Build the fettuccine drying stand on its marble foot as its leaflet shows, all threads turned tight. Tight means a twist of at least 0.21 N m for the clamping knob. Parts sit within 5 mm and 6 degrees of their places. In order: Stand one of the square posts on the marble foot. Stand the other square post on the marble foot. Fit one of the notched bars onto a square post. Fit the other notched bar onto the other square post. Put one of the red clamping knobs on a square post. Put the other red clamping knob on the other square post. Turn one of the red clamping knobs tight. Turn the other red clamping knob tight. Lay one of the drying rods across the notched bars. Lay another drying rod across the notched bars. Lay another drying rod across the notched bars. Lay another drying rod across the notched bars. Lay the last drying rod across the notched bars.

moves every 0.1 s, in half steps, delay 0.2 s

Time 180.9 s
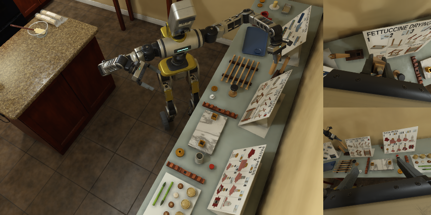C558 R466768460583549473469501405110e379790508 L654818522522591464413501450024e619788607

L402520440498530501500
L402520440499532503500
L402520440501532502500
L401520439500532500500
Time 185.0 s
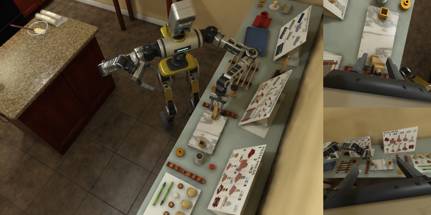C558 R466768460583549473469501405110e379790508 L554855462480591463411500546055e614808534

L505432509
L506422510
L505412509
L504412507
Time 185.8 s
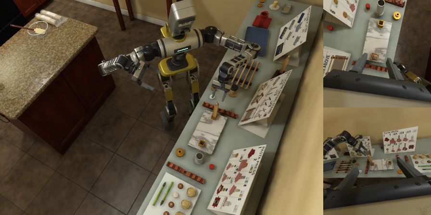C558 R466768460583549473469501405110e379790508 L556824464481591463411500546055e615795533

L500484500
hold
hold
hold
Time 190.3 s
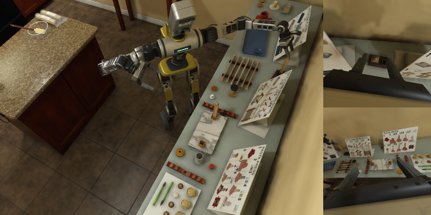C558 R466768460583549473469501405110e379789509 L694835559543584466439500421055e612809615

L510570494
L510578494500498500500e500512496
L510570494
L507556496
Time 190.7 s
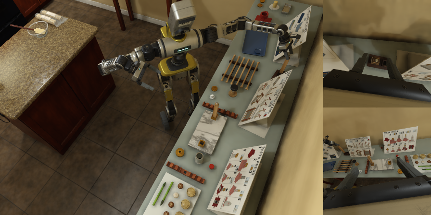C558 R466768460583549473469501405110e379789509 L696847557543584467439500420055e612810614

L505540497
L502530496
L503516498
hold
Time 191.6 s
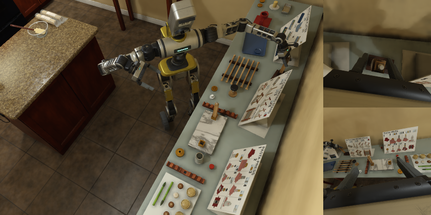C558 R466768460583549473469501405110e379789509 L698859556544584467440500420055e613811613

L500500500500500500476
hold
hold
L500488500
L499470498
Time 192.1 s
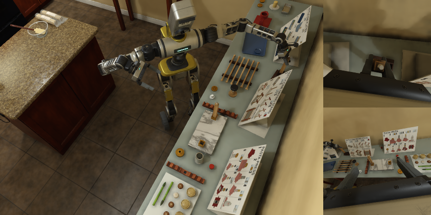C558 R466768460583549473469501405110e379789509 L698859556543584467440500420024e613811613

L499450498e500498500
L500436500e503494498
L497422499500502500500e505490497
L494406494500506500500e509486492
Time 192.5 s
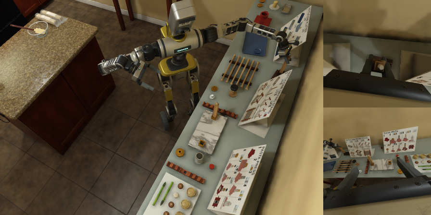C558 R466768460583549473469501405110e379789509 L697851556544584467440500420024e613810613

L487396487500510500500
L474396476500514500500
L457406461500514500500
L441424447500516500500e510490486
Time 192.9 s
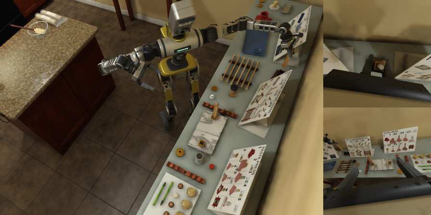C558 R466768460583549473469501405110e379789509 L695831554542584465436500423024e615806611

L430446435500516500500e507498489
L421468429500518500500e505498492
L416488425501518502500e502498496
L413502424501520502500
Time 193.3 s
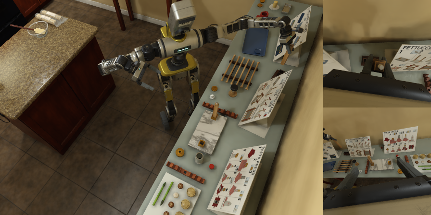C558 R466768460583549473469501405110e379789509 L682817543538584460427500431024e617804609

L413510424498520501500
L413514424498520501500
L413514424498520501500
L413514424500522500500e512490478
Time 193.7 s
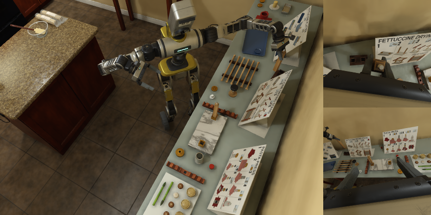C558 R466768460583549473469501405110e379789509 L661817524531584455417500444024e618803608

Re501504497 L413514427500522500500e514486470
L414512426500522500500e518478465
L412516425501522502500
L412514425499522503500
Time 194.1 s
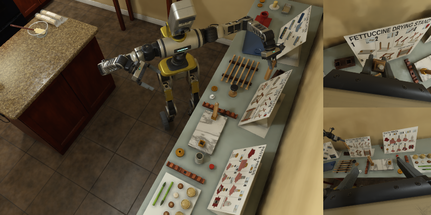C558 R466768460583549473469501405110e379790508 L645820510525584451410501456024e621799602

L414514426498522501500
L414512426500522500500
L412512425500522500500
L413514427500522500500
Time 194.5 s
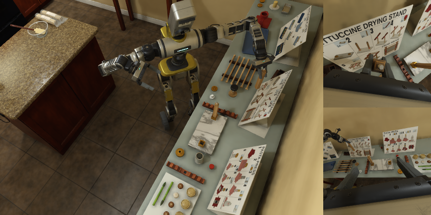C558 R466768460583549473469501405110e379790508 L624824492515584448404500473024e625791591

L414514426500522500500e507456423
L414512426498522501500
L414510426497522499500
L413514427500522500500
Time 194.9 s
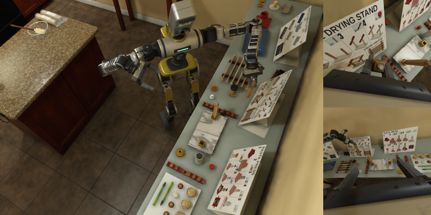C558 R466768460583549473469501405110e379790508 L608826478507584447401500487024e627783573

L414512426500522500500
L413512427498522501500
L413512427498522501500e468484407
L414512426500520500500e459482408
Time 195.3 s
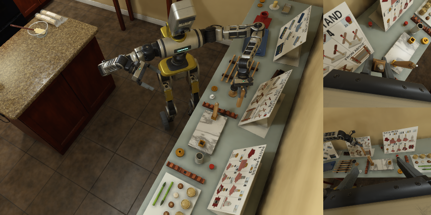C558 R466768460583549473469501405110e379790508 L589829462498584446400500503024e623778553

L414512426499520498500
L415512428497520499500
L415510428498520501500
L415512428500518500500
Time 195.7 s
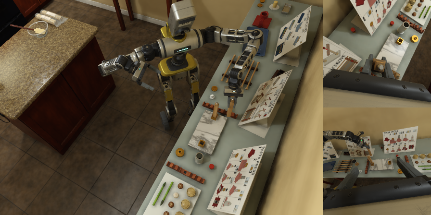C558 R466768460583549473469501405110e379790508 L570833446490584447402500518024e613776533

L414512426500518500500
L414512426498518501500
L415514428497516499500
L417516427497514499500e412522437
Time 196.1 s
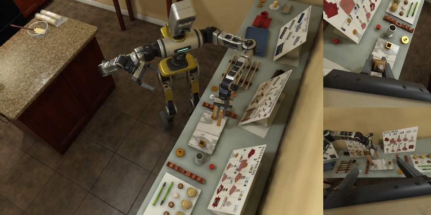C558 R466768460583549473469501405110e379790508 L550836429482584450406499533024e599780516

L422518431498514501500
L431520437498512501500
L446524451500510500500
L463524466499506498500
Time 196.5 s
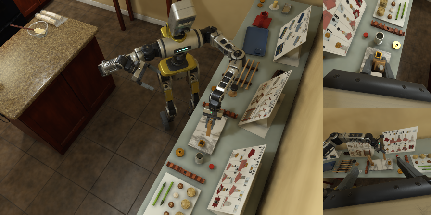C558 R466768460583549473469501405110e379790508 L534840416477584451409499542024e580786504

L481518481497504499500
L495508491
hold
hold
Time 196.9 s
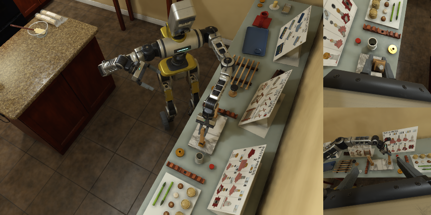C558 R466768460583549473469501405110e379790508 L527844410475584451411500546024e571791501

hold
hold
hold
L502500499
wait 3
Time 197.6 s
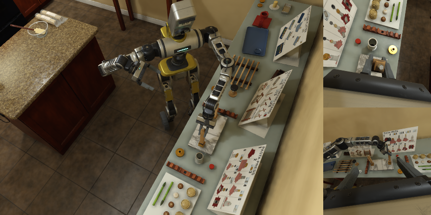C558 R466768460583549473469501405110e379790508 L527844409475584451411500546024e571791501

L500508500
L498518501
L498522501
L498522501
L500528500
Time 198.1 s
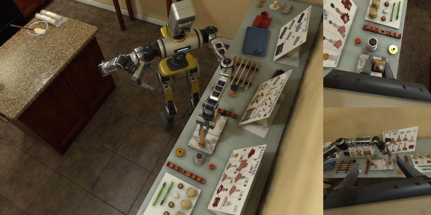C558 R466768460583549473469501405110e379790508 L527847410475584452411500546024e571792501

L500534500
L502534499
L500526500
L500514500
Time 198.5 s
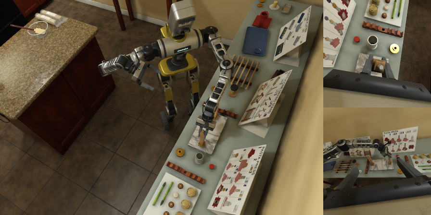C558 R466768460583549473469501405110e379790508 L527853410475584452411500546024e570796501

L500504500
hold
hold
L500502500502500499531
hold
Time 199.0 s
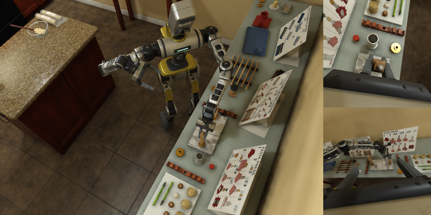C558 R466768460583549473469501405110e379790508 L527856410475584451411500546024e570797501

hold
hold
L499488503
L501464506
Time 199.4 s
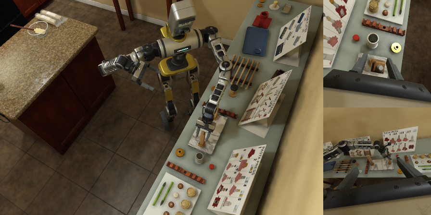C558 R466768460583549473469501405110e379790508 L527856410475584452411500546055e570797501

L506436510
L508416514
L513408520500496500500
L520408532500488500500
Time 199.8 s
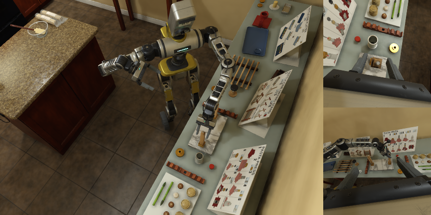C558 R466768460583549473469501405110e379790508 L528841412475584452411500546055e574790502

L531426554503478501500
L543456577504472500500
L549480592504466500500e568442550
L553492597504462500500e560446552
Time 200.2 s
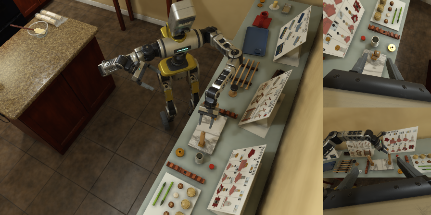C558 R466768460583549473469502405110e379790508 L534828423482585450406500533055e586776509

L553496597504458500500
L554498598506456499500
L554496598506454499500
L555496600504452500500
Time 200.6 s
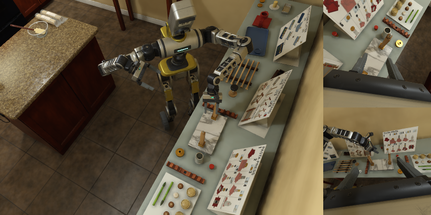C558 R466768460583549473469502405110e379790509 L545827444498586449400500504055e598766520

L555498600506452501500
L555498600506452501500e528478549
L553510597507452500500
L549530592507452500500
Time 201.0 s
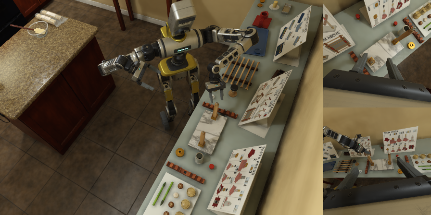C558 R466768460583549473469502405110e379790508 L557826465514587453405499469055e606761531

L539558575506452501500
L526584550504452502500
L514604527506456501500e485538453
L507610512504458502500e477546444
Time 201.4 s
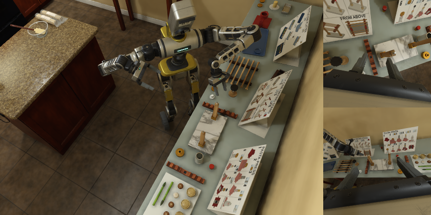C558 R466768460583549473469501405110e379790508 L565839482529589465424500435055e609764533

L503608505502460503500e473552444
L502604503502464503500
L502592503501472502500
L500576504501478502500
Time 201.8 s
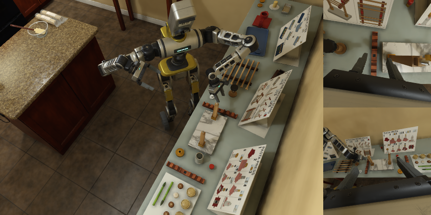C558 R466768460583549473469501405110e379790508 L566860483535590475443500418055e604775522

L499550503501486502500
L500522500
hold
hold
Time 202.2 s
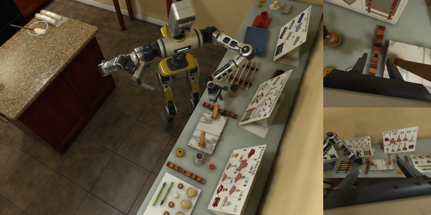C558 R466768460583549473469501405110e379790508 L566871483537591480452500412055e602783518

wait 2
L498500501
hold
L497500499
hold
L500500500
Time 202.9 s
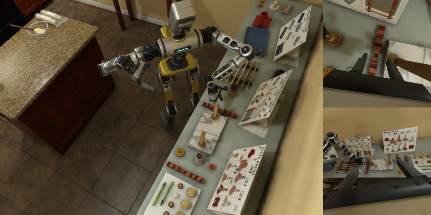C558 R466768460583549473469501405110e379790508 L566871483537591480452500412055e602783518

hold
L502512499500500500488
L503534498e504536500
L506556499e503552498
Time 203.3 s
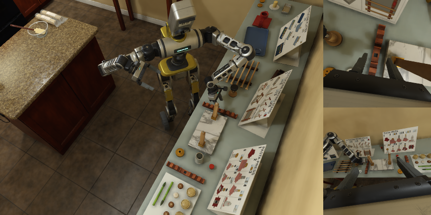C558 R466768460583549473469501405110e379790508 L566872483537591480452500412044e602784518

L508568498e499560498
L507568496e498564501
L507558496e500554504
L507542496
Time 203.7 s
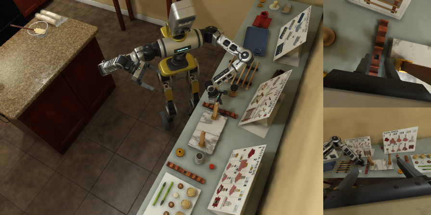C558 R466768460583549473469501405110e379790509 L567885483537591480452501412043e602796518

L505532497
L502522499
hold
L500502500
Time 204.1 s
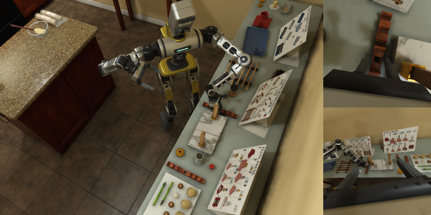C558 R466768460583549473469501405110e379790509 L568893482537591480452500412043e602802518

hold
L500500500499500498500
hold
hold
L500500500500500500460
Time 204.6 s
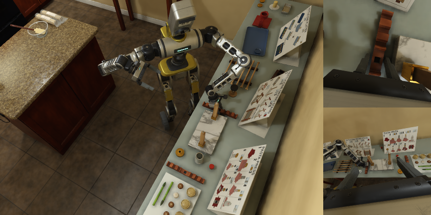C558 R466768460583549473469501405110e379790509 L568893482538590480452500412043e601802518

L500500500500500500460
L500500500500500500471
hold
L500488500
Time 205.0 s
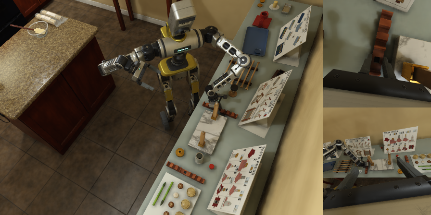C558 R466768460583549473469501405110e379790509 L568893482538590480452500412030e601802518

L500466500
L500438500
L500414500
Re501500502 L500398500e517436513
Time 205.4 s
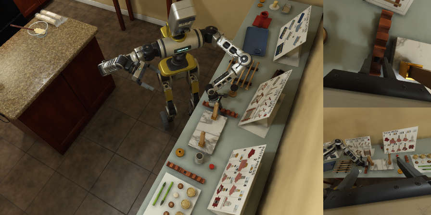C558 R466768460583549473469501405110e379790509 L568886482537590480452500412030e603798519

L500392500e514432515
L499390498e511436517
L498388497500498500500e506440517
L496390493e503442517
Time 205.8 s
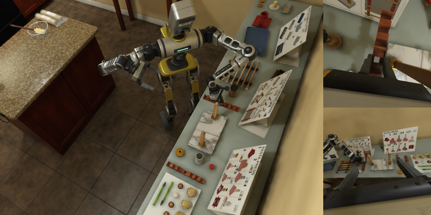C558 R466768460583549473469501405110e379790509 L568861482537590479452500412030e607785522

L492390486502498499500e495444510
L485394476e485446502
L474402462500498500500
L465426447
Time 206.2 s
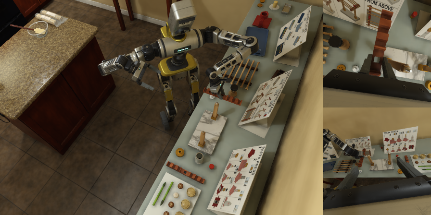C558 R466768460583549473469501405110e379790509 L566837478538590480453500412030e606772525

L456458436
L459490441
L471516457
L485522476
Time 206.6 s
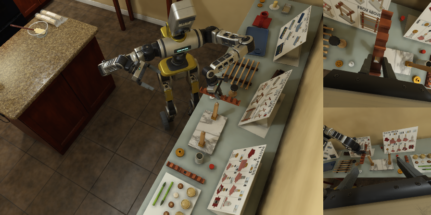C558 R466768460583549473469501405110e379790508 L557830466538591481454501411030e596768517

hold
hold
hold
L503508501
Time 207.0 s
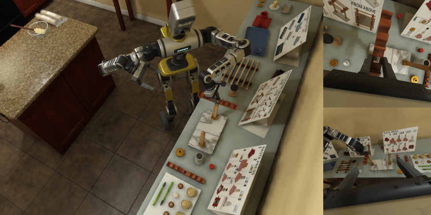C558 R466768460583549473469501405110e379790508 L556833464538590480454500411030e594770515

L504516502
L502520503
L501520502
L500522500
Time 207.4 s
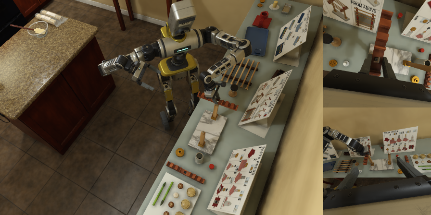C558 R466768460583549473469501405110e379790508 L556836464538590480454500411030e594771515

L500522500
L500524500
L500522500
L500514500
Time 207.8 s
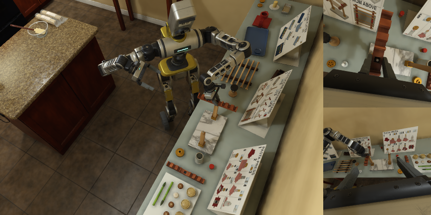C558 R466768460583549473469501405110e379790508 L557840464538590480454500411030e594774514

hold
L500502500501498502500
hold
hold
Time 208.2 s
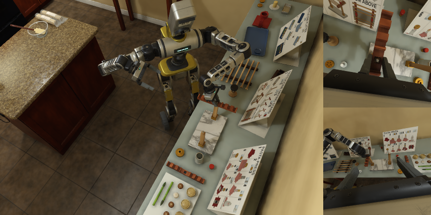C558 R466768460583549473469501405110e379790508 L556842464538591481454500411030e594775514

L500502500500500500525
hold
hold
hold
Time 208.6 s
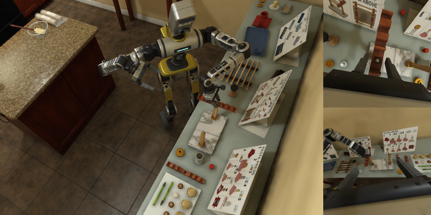C558 R466768460583549473469501405110e379790508 L556842464538591481454500411055e594775514

L500496500
L497474502
L496450505500502500500
L511430510500508500500
L534426514500514500500e532460541
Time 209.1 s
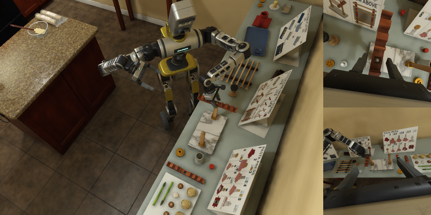C558 R466768460583549473469501405110e379790508 L556838464538591481454500411055e594772514

L565440518500522500500
L591462522502530499500
L604476523500536500500
L605480525500540500500
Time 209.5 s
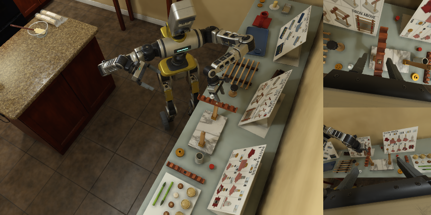C558 R466768460583549473469501405110e379790508 L569824468534591475440500420055e606767527

L605484525500542500500
L605486525502542499500
L606486524502542499500e543530605
L605486525500540500500e531532596
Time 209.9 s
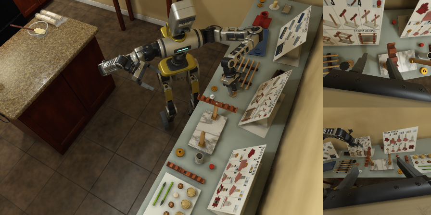C558 R466768460583549473469501405110e379790508 L588821473526591467421499438055e621773550

L603488526500536500500e522534585
L597490525500532500500e514528572
L583490520500526500500
L563492515501520497500
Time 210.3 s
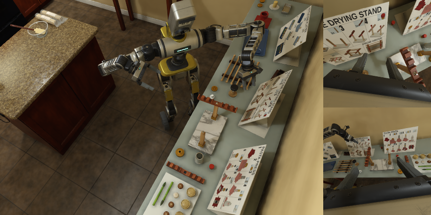C558 R466768460583549473469501405110e379790509 L611818479515591461407499462055e626780569

L536496508501510497500
hold
hold
hold
